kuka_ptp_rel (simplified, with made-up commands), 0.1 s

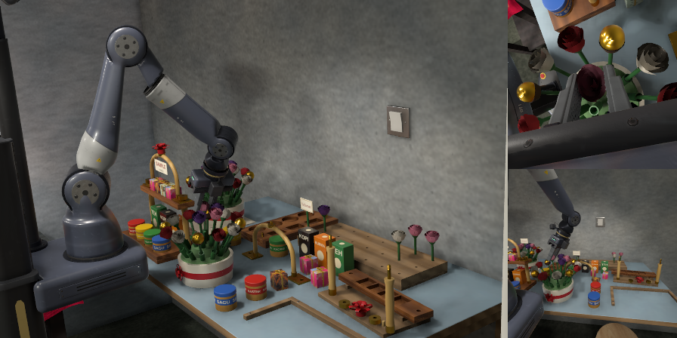R joints 26 27 109 28 63 57, 364 -44 1011, -5 49 -87, 98 -15 -13, 27. Torso joints 575. Base. Camera -514 -1550 1557, 56 79 -25, 81 -59 -7

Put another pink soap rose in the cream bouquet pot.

GRIP(21.9)
